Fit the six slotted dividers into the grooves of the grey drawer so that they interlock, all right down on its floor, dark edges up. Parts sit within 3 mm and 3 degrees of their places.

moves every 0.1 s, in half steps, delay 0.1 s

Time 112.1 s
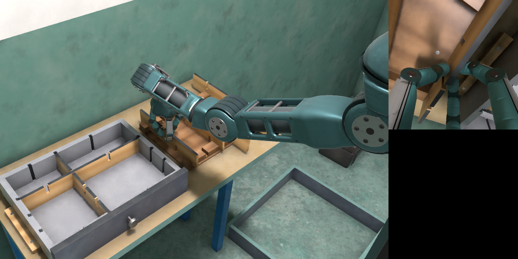C541 R489710491500600500426500433014t500485653i514508653m487507653e527649438

Ri495497500
Rt500500499i495497499
Ri494497499
Ri494497499
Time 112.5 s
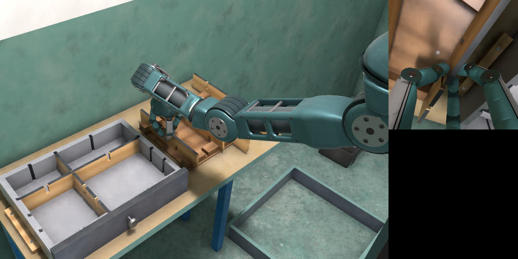C541 R489710491500600500426500433011t500484653i510506653m488507652e527649438

hold
Rt500506497i493496496m505497497
Rt500517491i481489486m518489488
Rt500526485i471483474m529484478
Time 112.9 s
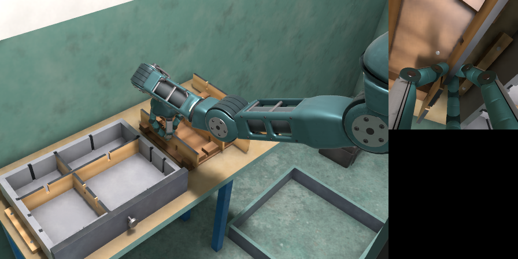C541 R489710491500600500426500433005t500484653i506504652m492505650e527650438

Rt500529482i469482471m527484477
R500494500i471483473m526485478
R500486500i470483472
R500476500
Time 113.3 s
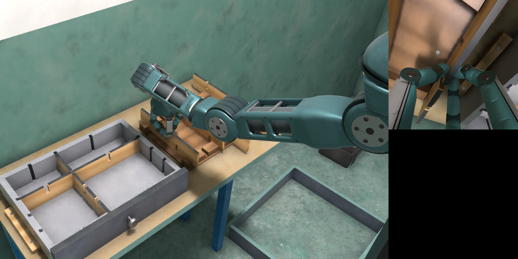C541 R489709491500600500426500433002t500485652i505503651m494503648e527650438

R500466500
R500454500
R500448500
R500448500
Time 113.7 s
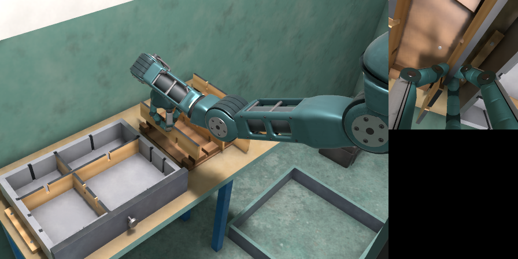C541 R489700491500600500426500433002t500485652i505503651m494503648e527649439

R500454500
R500468500
R500482500
R500492500
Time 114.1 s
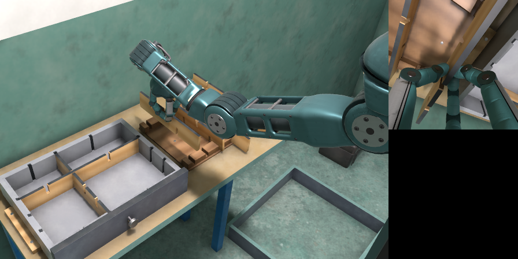C541 R489692491500600500426500433002t500485652i505503651m494503648e526647439

R500496500
hold
hold
R494490502498506504500
R487482501492514510500
